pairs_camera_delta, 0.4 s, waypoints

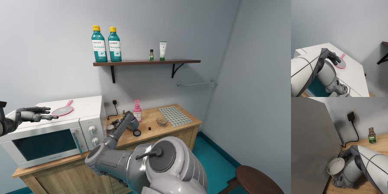R -300 277 846, -80 60 -3, -32 -38 87, 56, tips 13 14 134, 26 86 135, 7 87 135, -11 45 62. L -464 80 477, 45 9 89, 86 21 -46, 78, tips 11 -4 134, 26 -98 135, 6 -98 135, -11 -43 71. Camera 1426, 0 -91 -41

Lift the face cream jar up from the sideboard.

R: position x=+12 y=-11 z=-3 grip=-15 thumb thumb_x=+1 thumb_y=+16 thumb_z=-2 index index_x=-1 index_y=-8 index_z=-1 middle middle_x=+0 middle_y=-9 middle_z=-2 ring ring_x=+0 ring_y=+0 ring_z=-1 | L: position x=+0 y=+0 z=+0 grip=+1 thumb thumb_x=+0 thumb_y=-1 thumb_z=+0 index index_x=+0 index_y=+0 index_z=+0 middle middle_x=+0 middle_y=+0 middle_z=+0 ring ring_x=+0 ring_y=+0 ring_z=+0
